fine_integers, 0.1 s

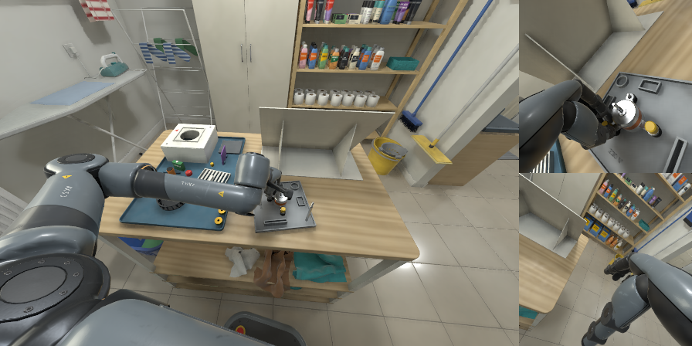R 380 -419 372, 1 0 -100, 100 0 1, 96, tips 17 -13 122, 29 106 123, 6 107 125, -18 107 121. L 490 75 48, -1 1 -100, -99 15 1, 3, tips 17 -36 123, 24 -56 124, 6 -56 124, -14 -43 57. Base. Head 15 45. Camera 129 20 512, 68 18 -71, 25 -97 0
38026,-41877,37159,22114,22224,103,9600,1689,-1275,12192,2906,10600,12348,560,10703,12460,-1797,10681,12107,49009,7490,4807,-20422,23830,255,344,1732,-3642,12312,2434,-5628,12388,560,-5645,12403,-1354,-4275,5674,0,0,0,2542,7896

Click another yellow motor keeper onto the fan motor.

38035,-41878,37143,22114,22225,102,9600,1682,-1266,12195,2905,10593,12350,560,10697,12462,-1797,10676,12109,49019,7422,3966,-20427,23845,288,0,2022,-5899,11365,2334,-4515,11950,560,-4448,11801,-1346,-4284,5677,0,1,0,2549,7896
